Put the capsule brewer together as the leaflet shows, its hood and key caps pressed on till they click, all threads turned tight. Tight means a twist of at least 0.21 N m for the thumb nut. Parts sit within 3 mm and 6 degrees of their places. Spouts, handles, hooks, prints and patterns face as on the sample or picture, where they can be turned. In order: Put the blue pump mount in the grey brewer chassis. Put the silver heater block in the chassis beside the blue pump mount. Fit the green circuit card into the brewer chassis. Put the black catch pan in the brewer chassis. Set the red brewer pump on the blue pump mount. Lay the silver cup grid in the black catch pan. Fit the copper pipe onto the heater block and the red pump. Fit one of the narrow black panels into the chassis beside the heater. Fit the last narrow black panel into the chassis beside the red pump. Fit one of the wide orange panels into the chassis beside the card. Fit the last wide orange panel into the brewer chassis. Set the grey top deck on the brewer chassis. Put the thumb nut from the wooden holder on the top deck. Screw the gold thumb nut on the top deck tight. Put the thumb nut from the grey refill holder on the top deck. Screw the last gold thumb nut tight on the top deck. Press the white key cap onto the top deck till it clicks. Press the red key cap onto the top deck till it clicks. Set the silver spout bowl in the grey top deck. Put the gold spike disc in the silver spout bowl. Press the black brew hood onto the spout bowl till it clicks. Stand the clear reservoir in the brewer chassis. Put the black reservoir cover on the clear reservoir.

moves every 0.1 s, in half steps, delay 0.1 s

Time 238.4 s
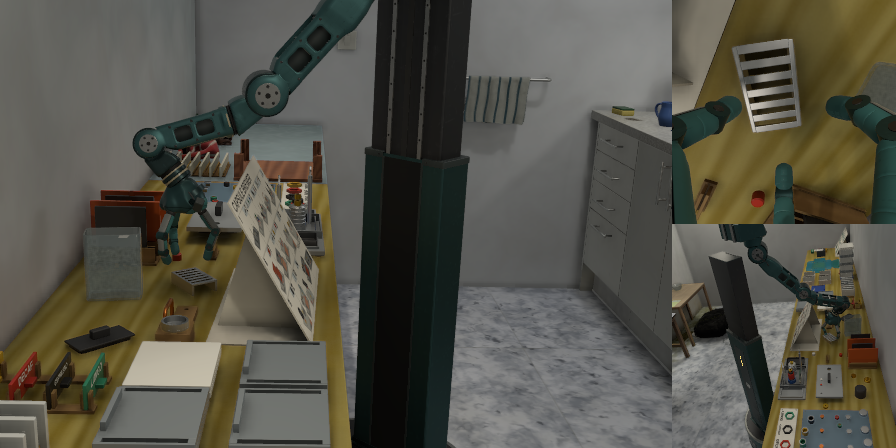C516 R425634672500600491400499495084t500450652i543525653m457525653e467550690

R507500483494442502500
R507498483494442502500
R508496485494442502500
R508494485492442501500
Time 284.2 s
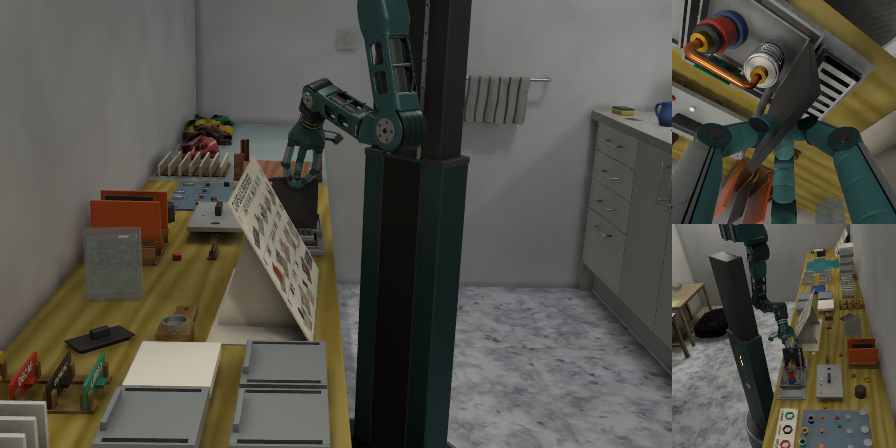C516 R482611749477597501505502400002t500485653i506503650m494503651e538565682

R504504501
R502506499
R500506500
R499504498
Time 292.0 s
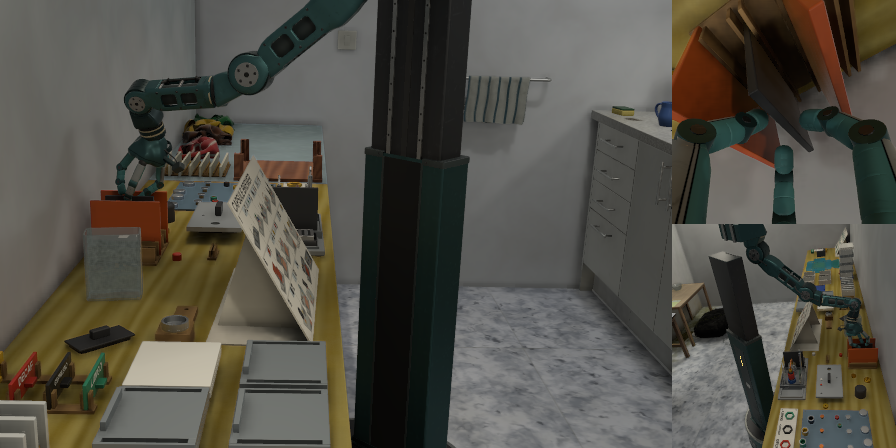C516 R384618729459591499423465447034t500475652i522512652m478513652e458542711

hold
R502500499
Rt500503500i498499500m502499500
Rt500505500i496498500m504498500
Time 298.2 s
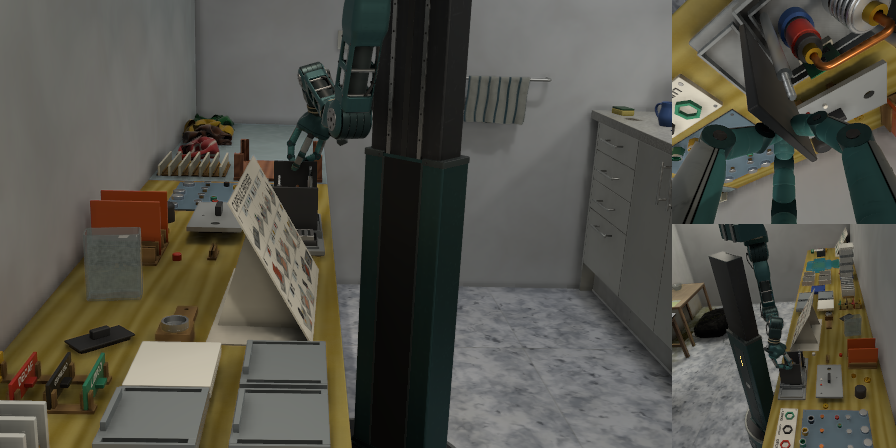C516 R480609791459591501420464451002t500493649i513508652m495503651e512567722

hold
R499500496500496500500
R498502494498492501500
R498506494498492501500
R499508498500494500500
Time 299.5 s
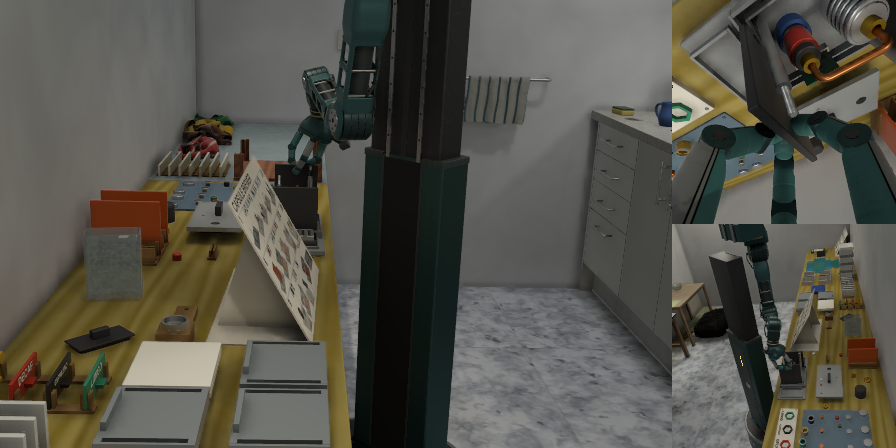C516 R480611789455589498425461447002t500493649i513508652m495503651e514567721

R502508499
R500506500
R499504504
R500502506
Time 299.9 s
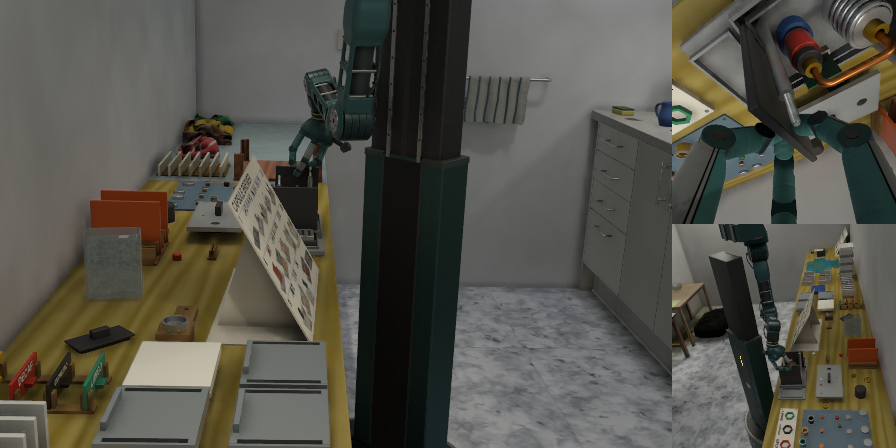C516 R481612789455589498425461447002t500493649i513508652m495503651e514568720

hold
R500502500
R494506500501500496500
R491508499501500491500
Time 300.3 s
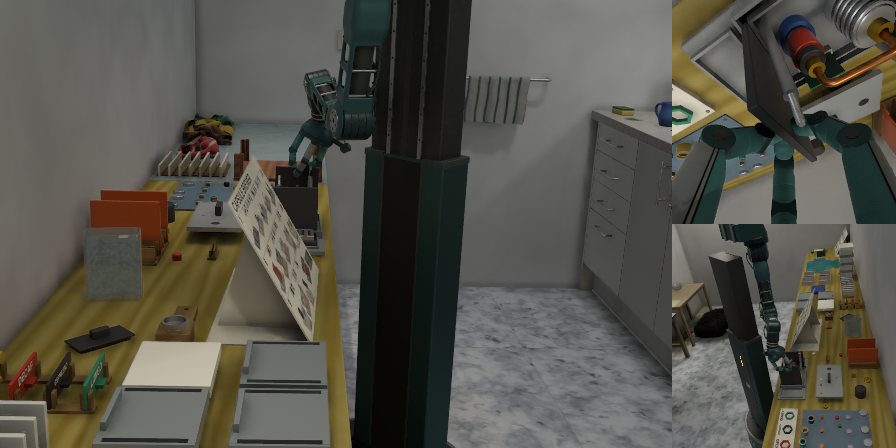C516 R481613790456590497425461447002t500493649i513508652m495503651e514567721

R491506499
hold
hold
hold
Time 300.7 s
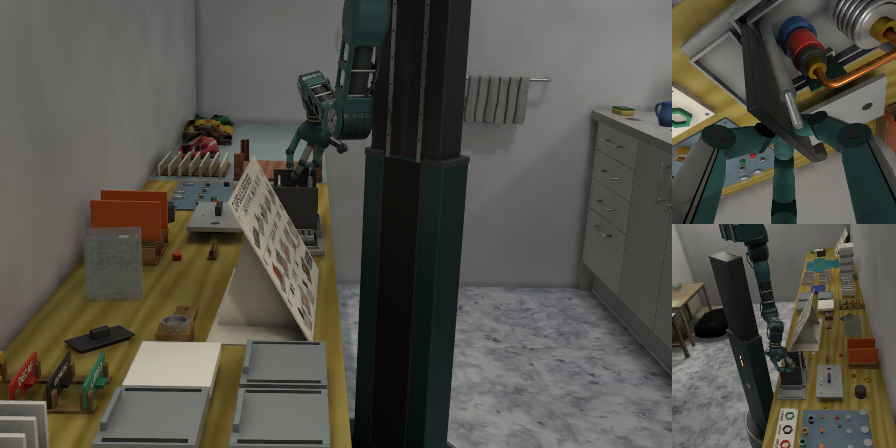C516 R479614790459591498423464447002t500493649i513508652m495503651e513567721

R500506500
R500512500
R500516500
R500516500
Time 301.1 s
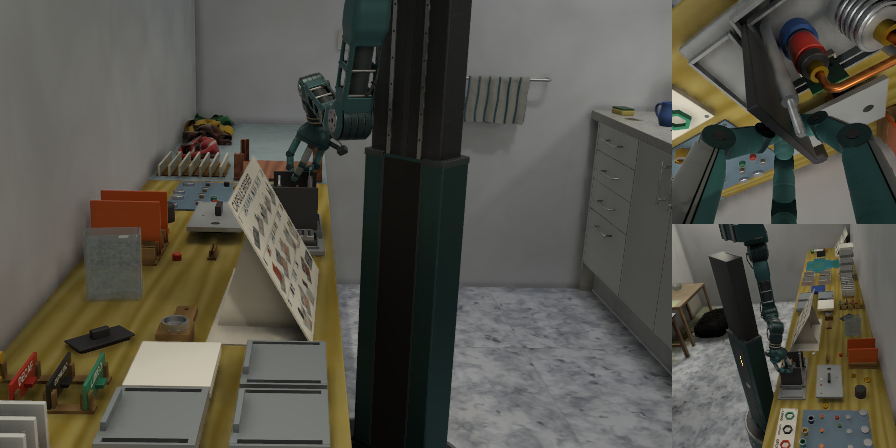C516 R479616790459591498423464447002t500493649i513508652m495503651e513567721

hold
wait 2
Rt500511493i477487484m519489484
R499502498t500497500i492495495m502499496
Rt500487503i504502500m488507501
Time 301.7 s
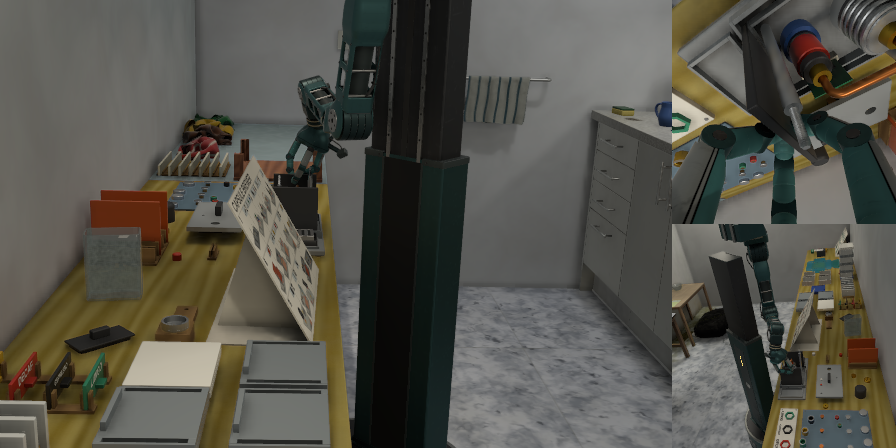C516 R479617790459591498423464447003t500493649i513508652m495503651e513567721

Rt500485504i505503501m486508502
R500502500t500486504i505503502m486508503
Rt500495501m492504501
Ri501501500m498501500
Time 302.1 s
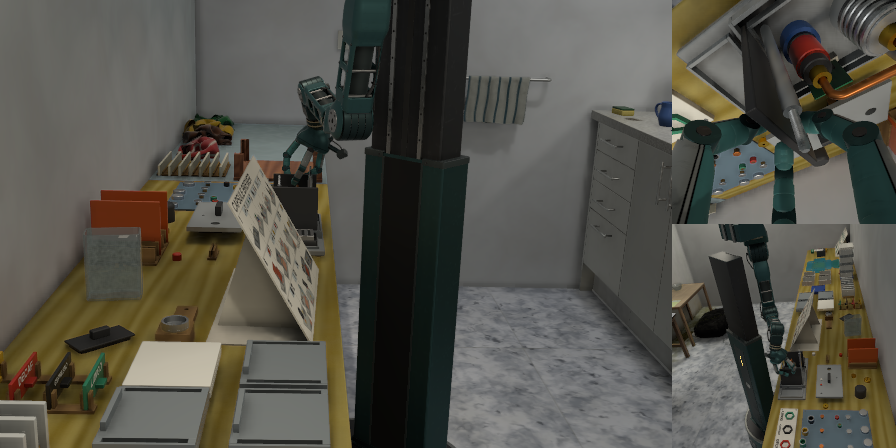C516 R479618790459591498423464447027t500477653i518511653m481511653e513568720

Rt500502500m501499500
R501498497t500501500
R501498496t500501500
hold
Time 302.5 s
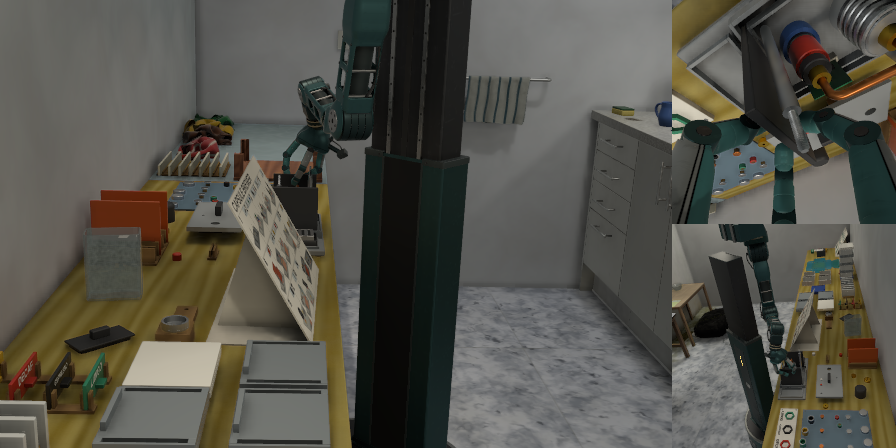C516 R479618789459591498423464447027t500478653i519511652m481511653e513568720

hold
hold
hold
R500478500
R499454498
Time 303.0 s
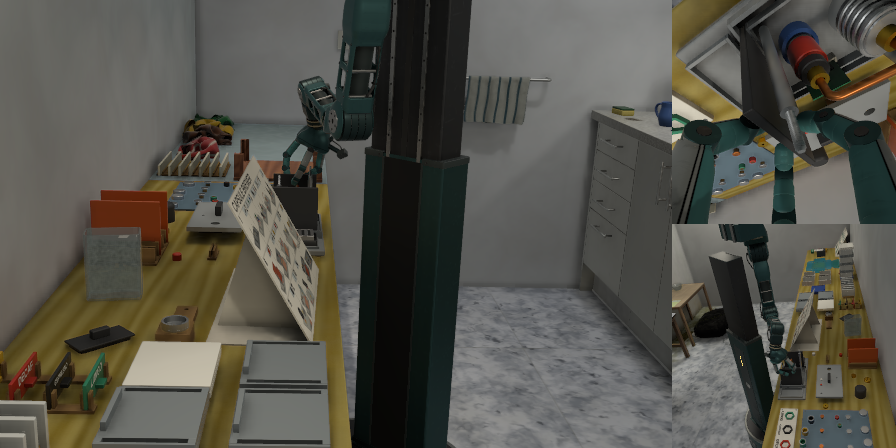C516 R479618789459591498423464447027t500479653i519511652m481511653e513568720

R492448494501498497500
R481456487500494494500
R462462474503488489500
R442468462503482484500
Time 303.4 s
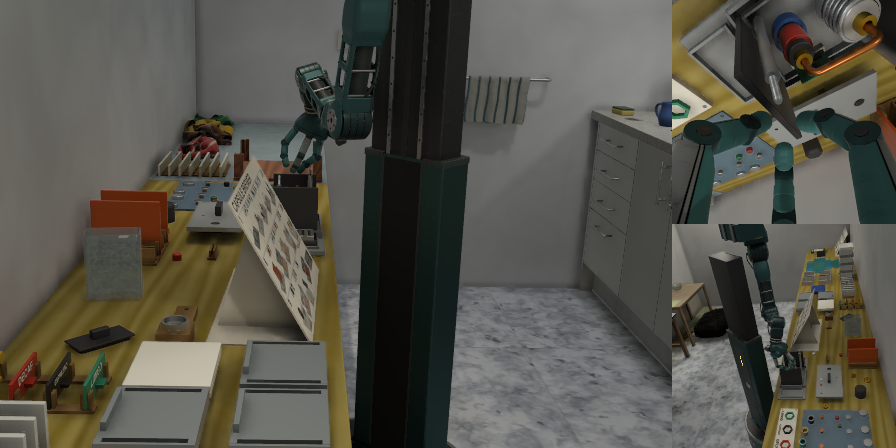C516 R478608788461592498423466445027t500479653i519511652m481511653e512567721

R427478450505478482500
R416484441505476482500
R412488436505474484500
R414492433506474486500
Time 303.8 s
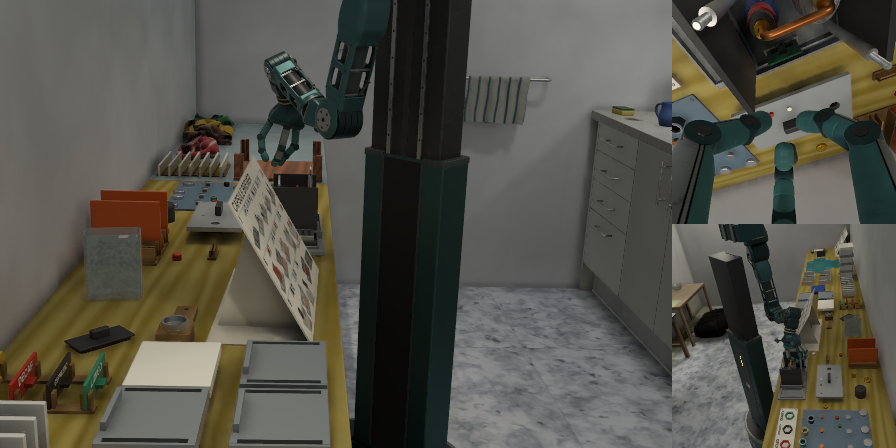C516 R463603777474596496429478433027t500479653i519511652m481511653e505567720

R416496434505474488500
R414496435505474490500
R414496433504474492500
R415496433504474494500t500497500i502501500m498501500
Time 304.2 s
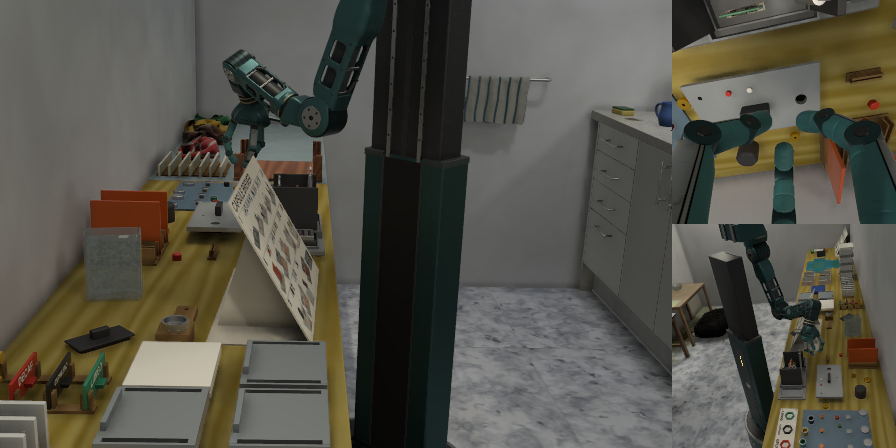C516 R445602763484599497442488420027t500479653i519511652m481511653e496565717

R416496434505474496500t500496500i503502500m497502500
R416494434504474499500
R415494433504474499500
R417496432504474501500
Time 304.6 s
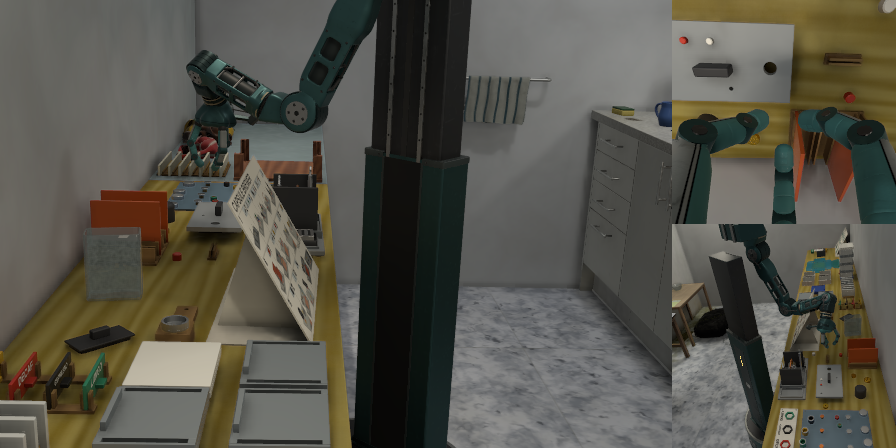C516 R427601749489599498458494409032t500475653i521512652m479512653e486562714

R417496432505474503500
R417496432503476503500
R417496432504476505500
R420498433504474507500
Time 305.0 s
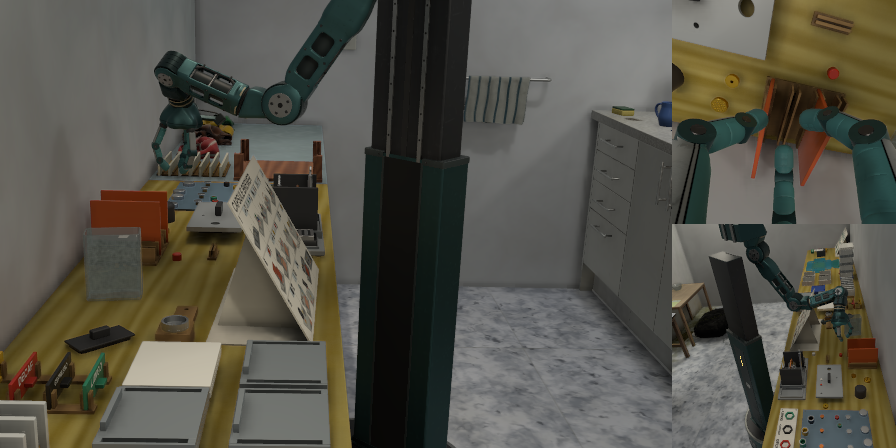C516 R409600734489599500476497403034t500475653i522513652m478513653e475556708

R422504433503474510500
R425510436503476510500
R439518446503480510500
R456526460501484508500
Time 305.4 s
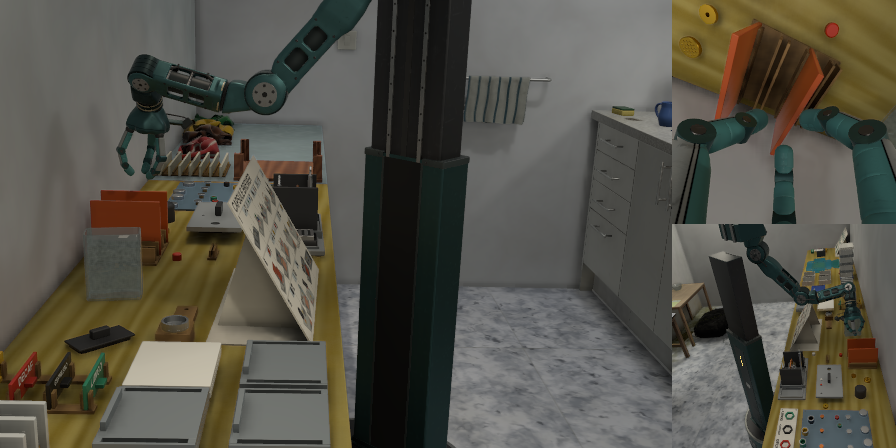C516 R391601720484599500495499400034t500475653i522513652m478513653e466550702

R476532476500490506500
R489528491
R497516499
R500504500
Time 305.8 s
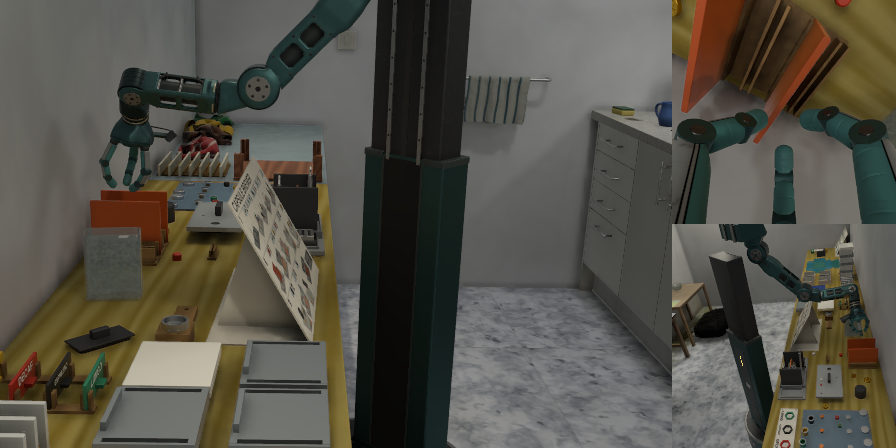C516 R385607713480598499503500400034t500475653i522513652m478513653e463548699

hold
hold
R502516499
R503532501
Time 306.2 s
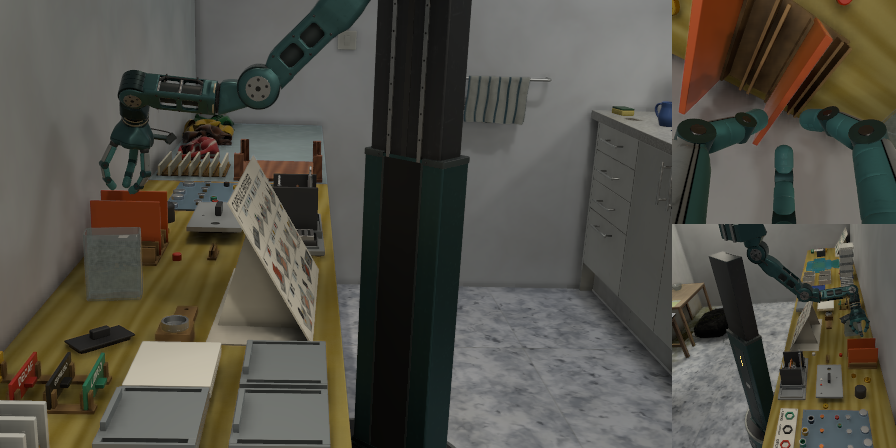C516 R385608713479598499503500400034t500475653i522513652m478513653e463548699

R503538501
R500536500501500502500
R500536500
R502534499
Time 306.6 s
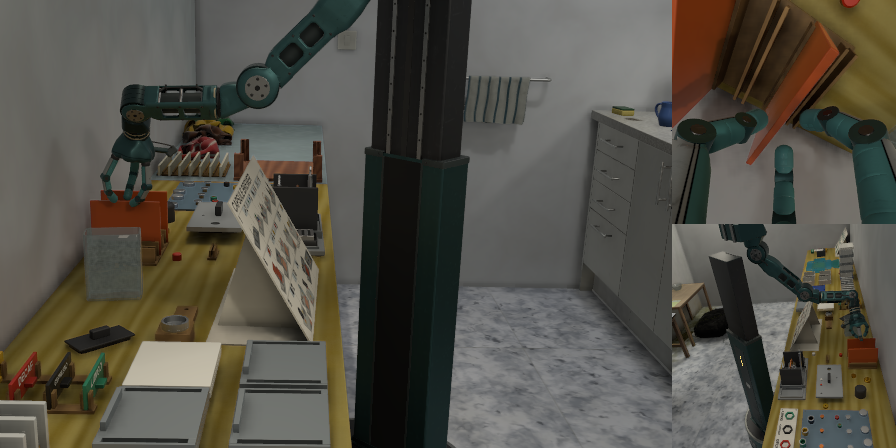C516 R385616714479598500503500400034t500475653i522513652m478513653e462547699

R502522499
hold
hold
Rt500503500i498499500m503498500
R500500500t500505500i496498500m505497500
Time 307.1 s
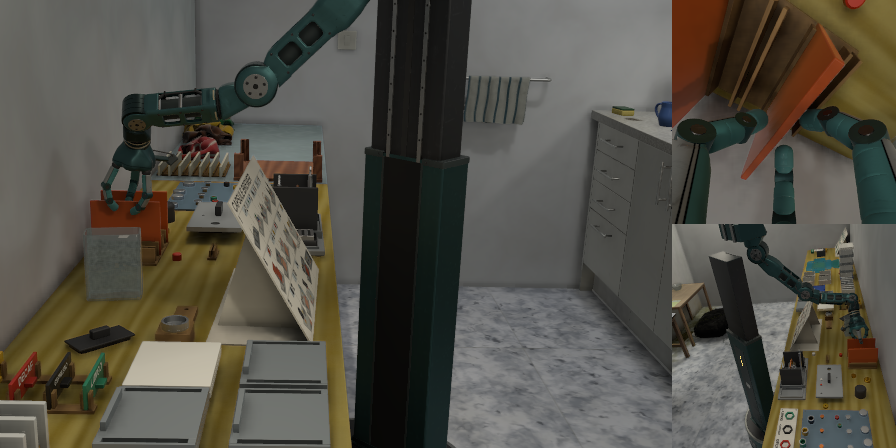C516 R385620714479598500503500400034t500475653i522513652m478513653e462546699

Rt500505500
Rt500505500i496498500m505497500
Rt500505500i496498500m505497500
Rt500505500i496498500m505497500
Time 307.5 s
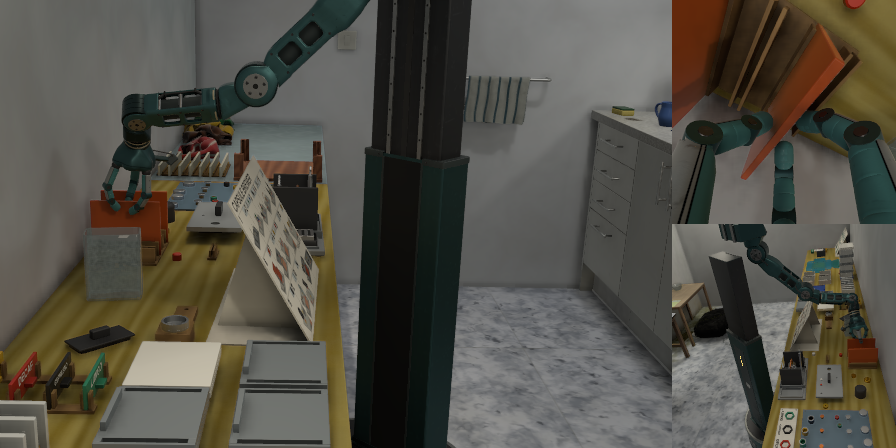C516 R385620714479598500503500400024t500480653i518510652m483510653e461546699

Rt500505500i496498500m505497500
Rt500505500i496498500m505497500
Rt500500499i496498500m506497499
Rt500500499i496497500m506496499
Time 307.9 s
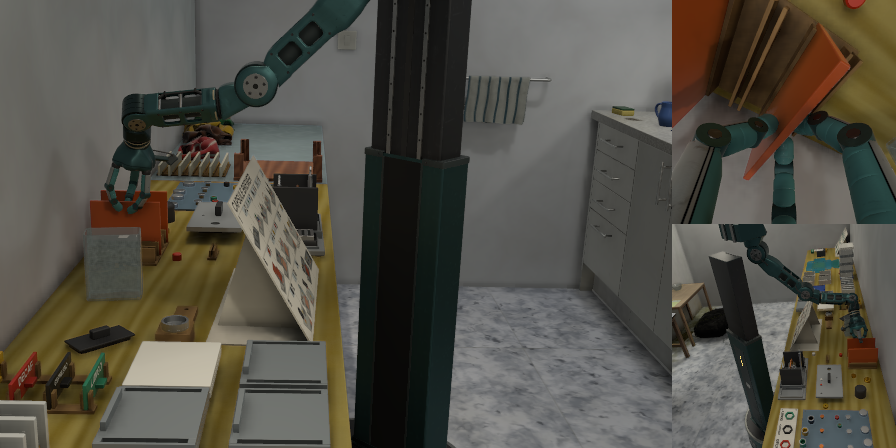C516 R385620714479598500503500400013t500485653i514508653m488507654e461546699

Ri495497500m507496499
Ri495497500m504498499
Ri495497500m501499499
Ri494497499
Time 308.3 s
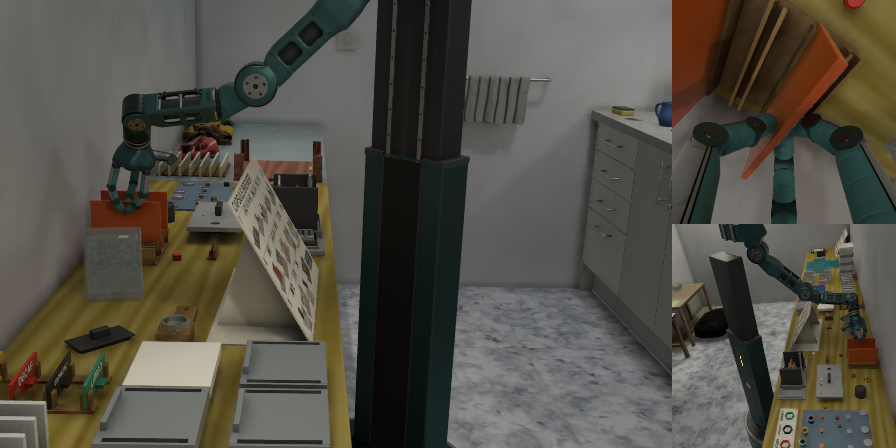C516 R385620714479598500503500400008t500483653i509505653m492505654e461546699

Rt500511495i488493492m514492491
Rt500521489i478487482m526485481
Rt500528483i470483473m533481472
Ri471483473m530482474
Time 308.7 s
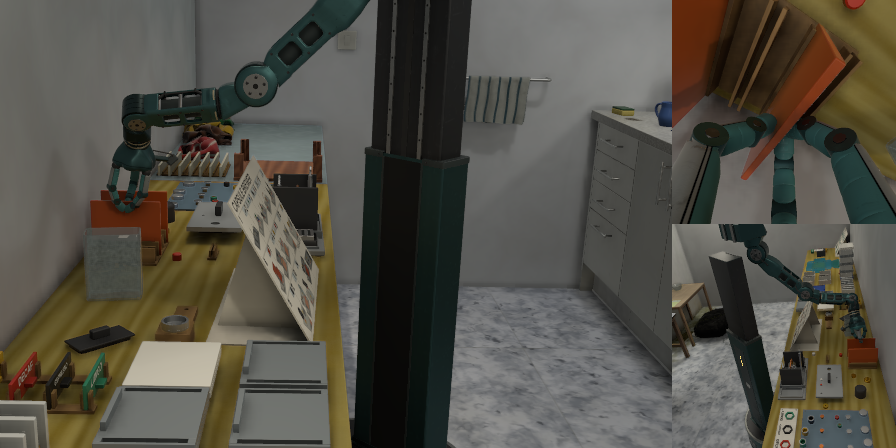C516 R385620714479598500503500400003t500484653i506503652m494503652e461546699

hold
hold
R500480500m531482473
R500460500
R500452500
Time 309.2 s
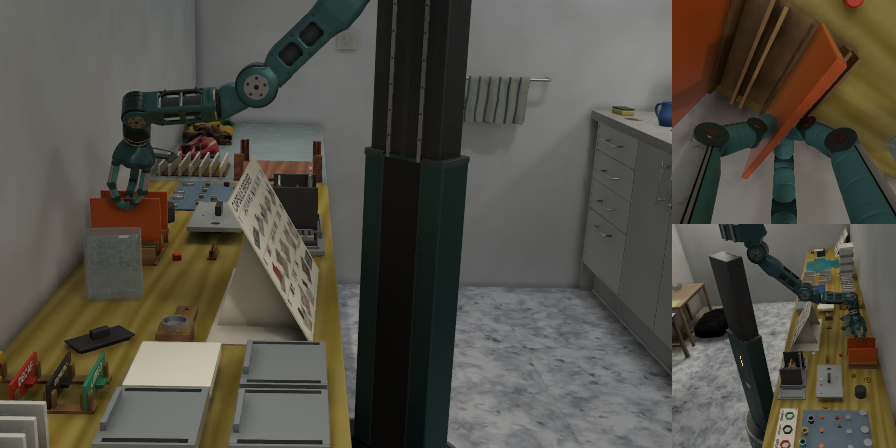C516 R385617714479598500503500400002t500485652i505503651m495503652e462547699

R502452499
R507444508500504500500
R512432517501510502500
R523420533500520506500
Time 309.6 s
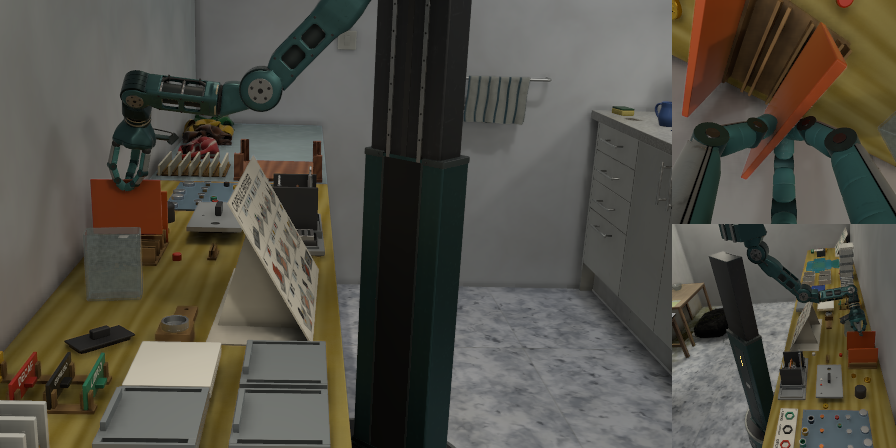C516 R386606715478598500501500400002t500485652i505503651m495503652e464549699

R535416545499526509500
R545420555497532511500
R550426564498534513500
R552442572500538513500
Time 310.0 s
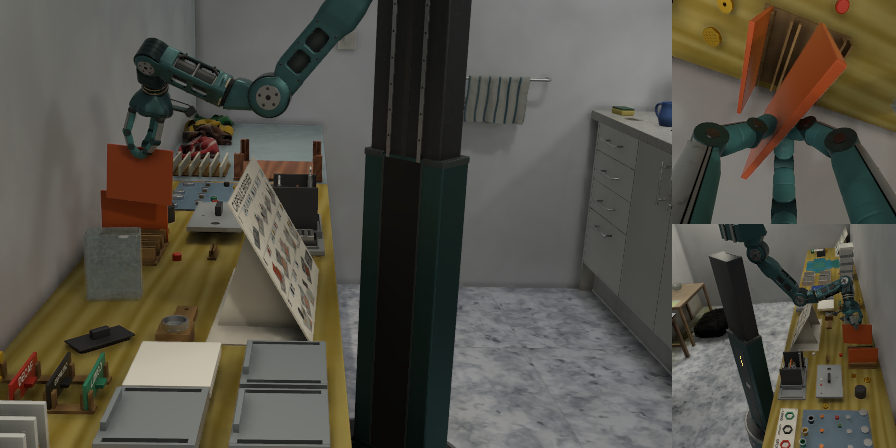C516 R393588725471596504480498402002t500485652i505503651m495503652e469552703

R550460578502540512500
R543482583502544512500
R539504584500546513500
R531524576499548515500
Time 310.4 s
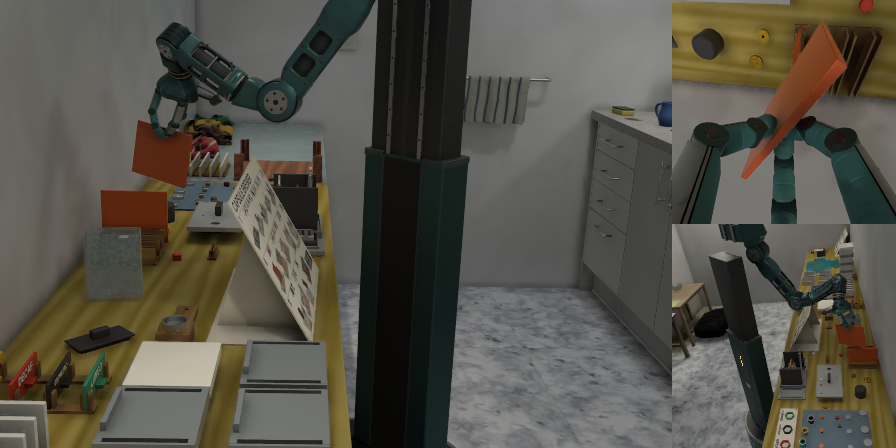C516 R403581742465592514452495413002t500485652i505503651m495503652e473556708

R524540568495552518500
R519548559493554519500
R517550553492554521500
R515548546490556522500
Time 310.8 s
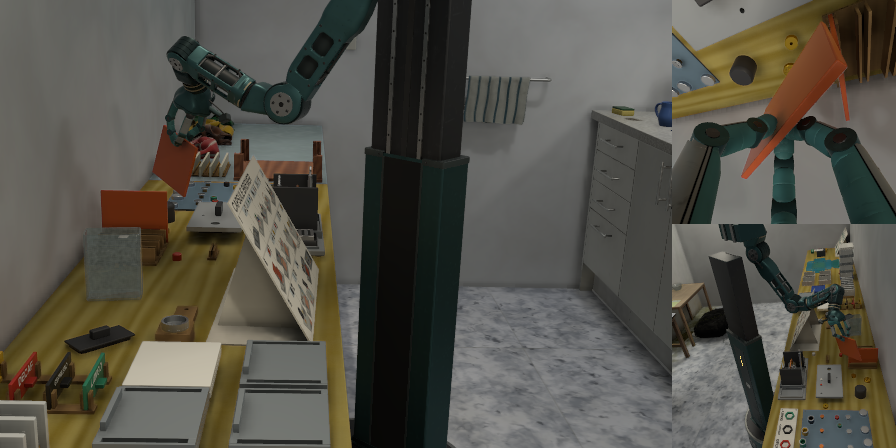C516 R408590757460588525424483437002t500485652i505503651m495503652e477557713

R513544542490556522500
R512540538490556522500
R515536535490556522500
R516530531492556519500
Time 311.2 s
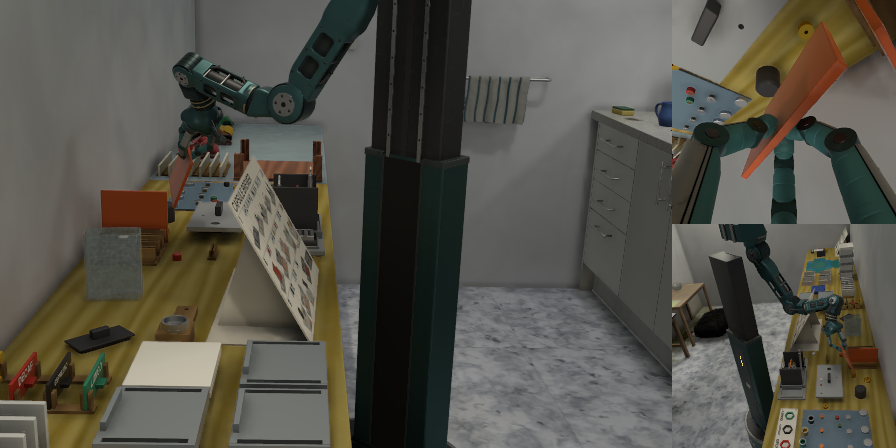C516 R411599766459584536409466475002t500485652i505503651m495503652e479558717

R515526529492556519500
R514522525490556520500
R517518522490558520500
R519514519492558519500
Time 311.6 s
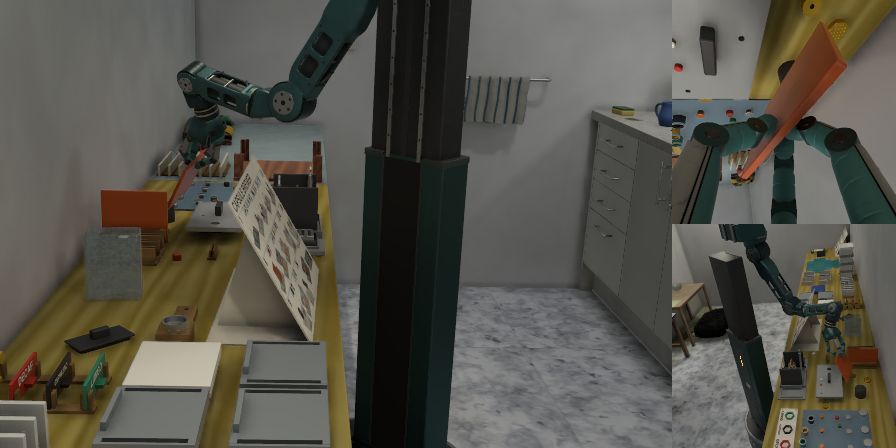C516 R415605772464581546414452516002t500485652i505503651m495503652e480557720

R519512519491558518500
R520508517490556516500
R521504514492556515500
R521500512492558515500
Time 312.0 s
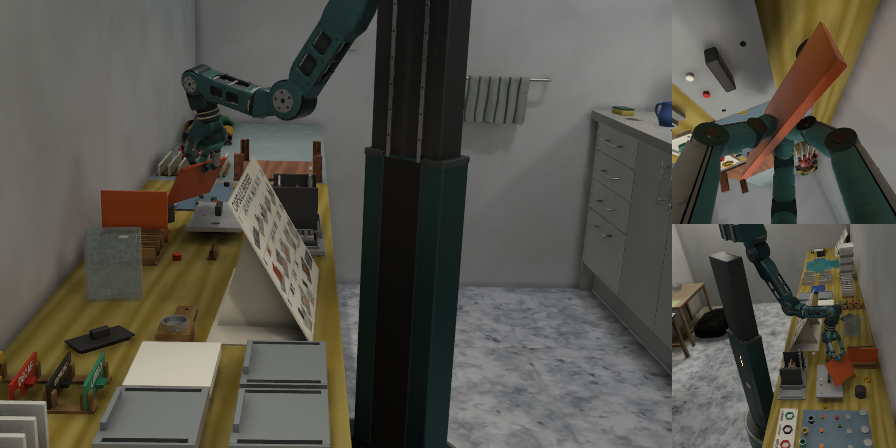C516 R419607776476580554435445552002t500485652i505503651m495503652e480557723

R523496512490558516500
R525492511490558514500
R526492510492558513500
R528488508492558513500
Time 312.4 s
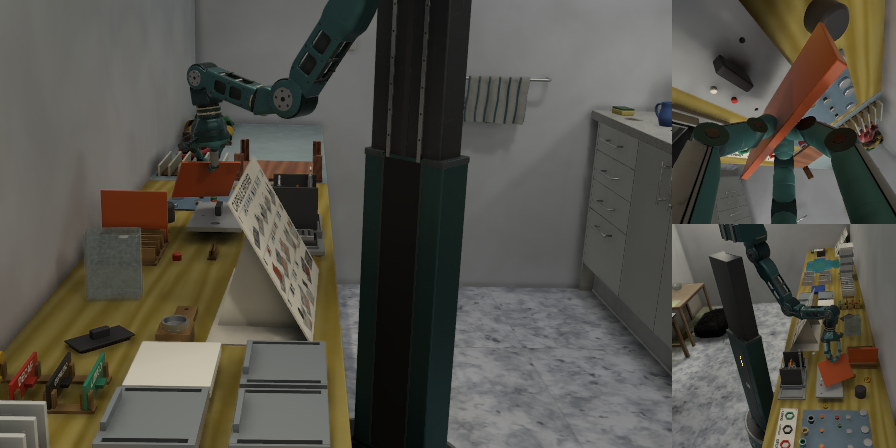C516 R425607779491582556470444577002t500485652i505503651m495503652e480556726

R531488505489558512500
R531486505489558512500
R532486502487558512500
R534488500483558512500
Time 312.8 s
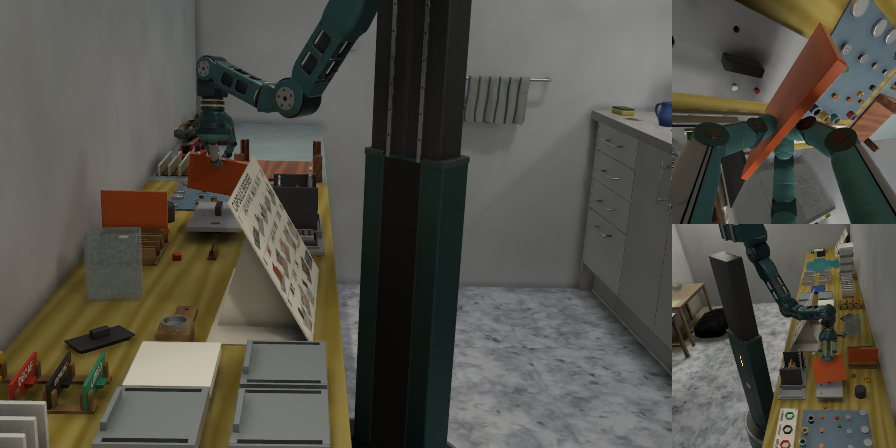C516 R431604780507586550511450586002t500485652i505503651m495503652e482556728

R537492497480556511500
R538492494478554511500
R541492491476554512500
R541492489474554510500
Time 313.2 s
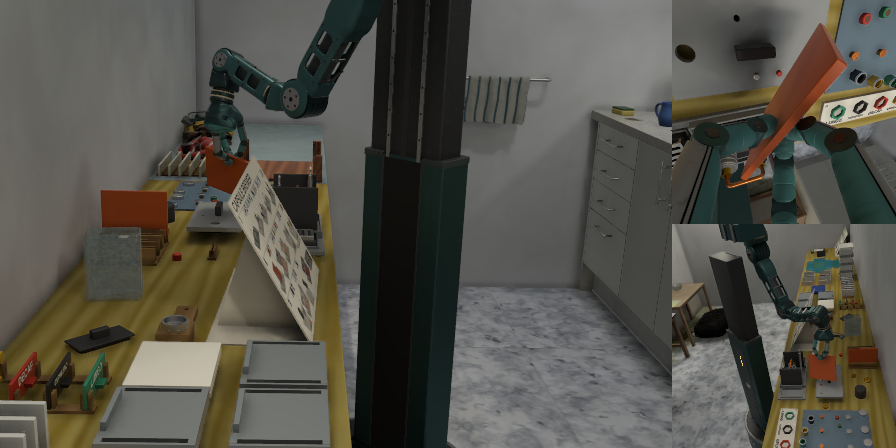C516 R439602778516594531549465580002t500485652i505503651m495503652e486557731

R542494487474554510500
R544496486476556510500
R546496485478556511500
R548498485480556511500
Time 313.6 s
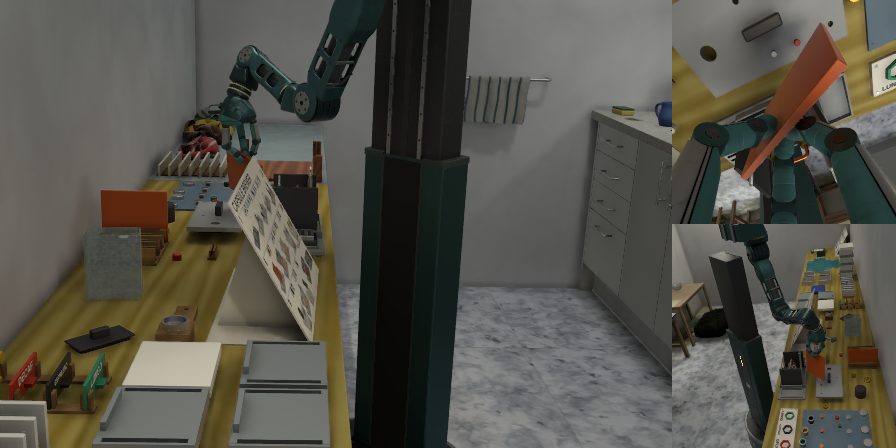C516 R449601775516599506580484557002t500485652i505503651m495503652e493559733

R548498485480556509500
R545504483482554508500
R543510484484552509500
R537520486485544507500
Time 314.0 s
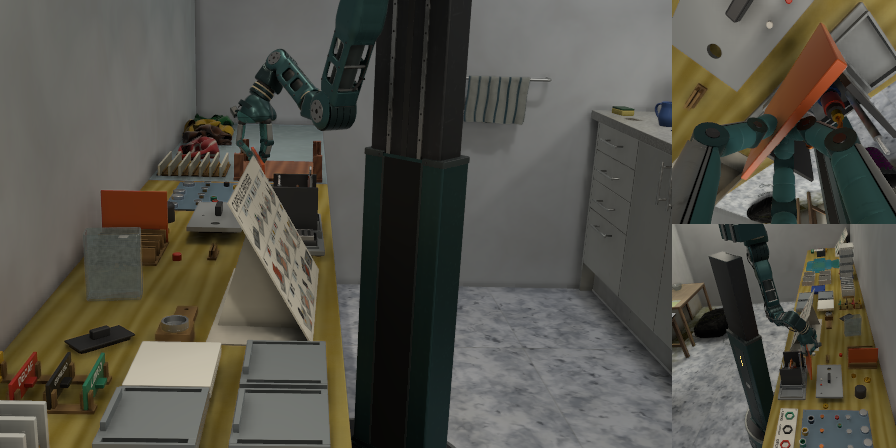C516 R458602771507599487598496521002t500485652i505503651m495503652e503563729

R528526489489534506500
R517530495494520502500
R508528498498510501500
R502518499
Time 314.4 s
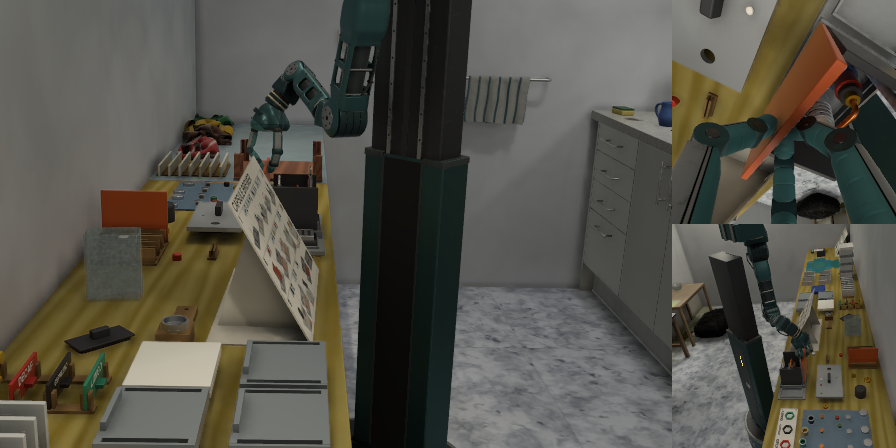C516 R463607769500598479600500500002t500485652i505503651m495503652e509566724

R500506500
hold
hold
R509500501500494500500
R516504503498490501500
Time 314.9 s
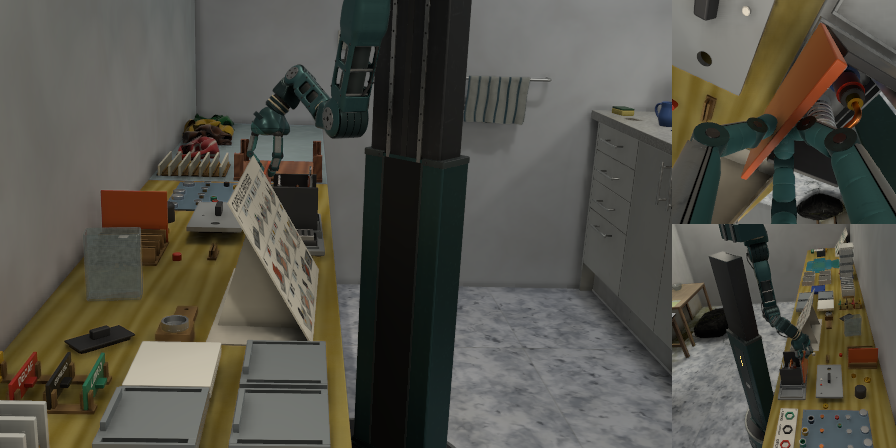C516 R463609769499598479600500499002t500485652i505503651m495503652e510567723

R514508504498492501500
R509508501498494501500
R504506501
R502502499
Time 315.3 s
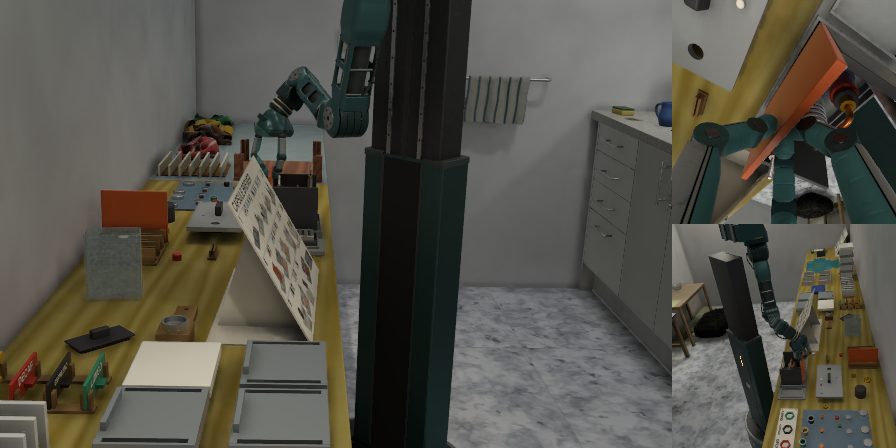C516 R466610769500598478600501505002t500485652i505503651m495503652e510566724

hold
hold
R501496497506500500500
R501494496513500500500
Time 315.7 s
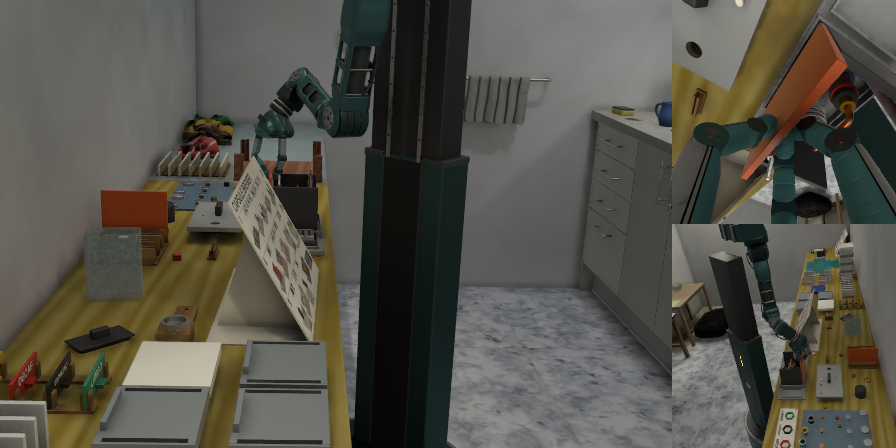C516 R466611769500597478600501505002t500485652i505503651m495503652e511566724

R501498496511500501500
R501504496
R500506500
R500506500
